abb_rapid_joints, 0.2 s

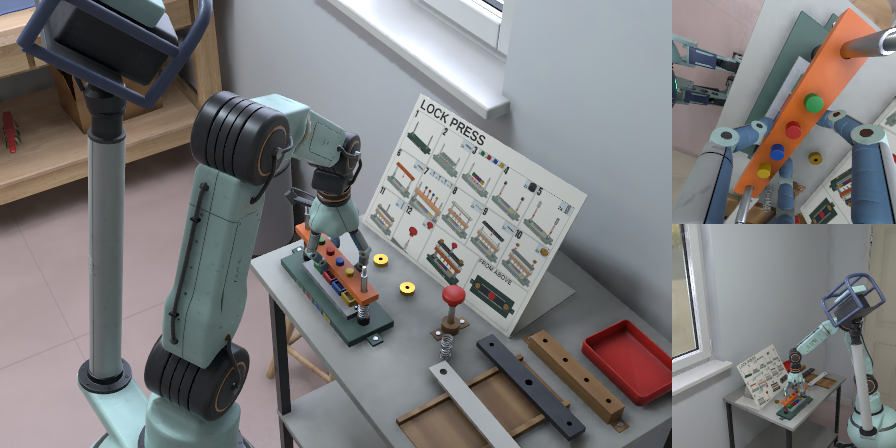R joints -26 3 120 -7 48 35, 331 158 895, 0 0 -100, 100 -9 0, 60, tips 0 -22 149, 39 25 147, -38 25 147. Torso joints 149. Base. Camera -353 -783 1990, 45 61 -65, 81 -59 0
MoveAbsJ [-25.6,2.6,119.5,-6.8,47.8,34.7], vmax, fine, tool0;
g_MoveTo 59.8;
Set_thumb [0.0,-22.1,149.1];
Set_index [38.5,25.1,147.4];
Set_middle [-38.2,25.1,147.2];
Set_torso [149.1];
Set_base [0.0,0.0,0.0];

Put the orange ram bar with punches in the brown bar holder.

MoveAbsJ [-25.0,2.4,117.7,-5.0,50.8,32.8], vmax, fine, tool0;
g_MoveTo 45.8;
Set_thumb [0.0,-8.2,144.1];
Set_index [41.5,13.1,147.3];
Set_middle [-40.2,13.1,148.2];
Set_base [0.1,0.0,0.0];
